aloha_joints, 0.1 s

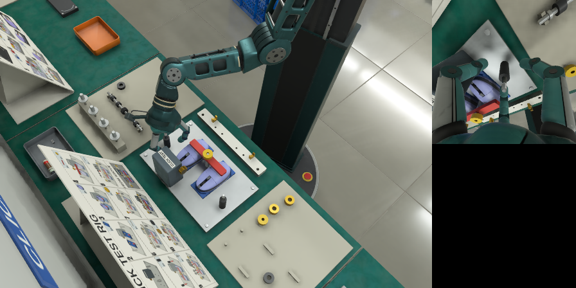R joints 44 5 82 35 -63 120, 385 -214 48, 1 1 -100, -99 -11 -1, 66, tips 0 -42 153, 36 21 153, -36 21 153. Torso joints 838. Base. Camera 825 213 1051, -44 -25 -86, -54 84 3
[0.766, 0.084, 1.425, 0.605, -1.093, 2.100, 0.45, 0.000, -0.042, 0.153, 0.036, 0.021, 0.153, -0.036, 0.021, 0.153, 0.838, 0.000, 0.000, 0.000]

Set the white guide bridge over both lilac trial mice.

[0.766, 0.074, 1.509, 0.585, -1.156, 2.147, 0.45, 0.000, -0.042, 0.153, 0.036, 0.021, 0.153, -0.036, 0.021, 0.153, 0.838, 0.000, 0.000, 0.000]
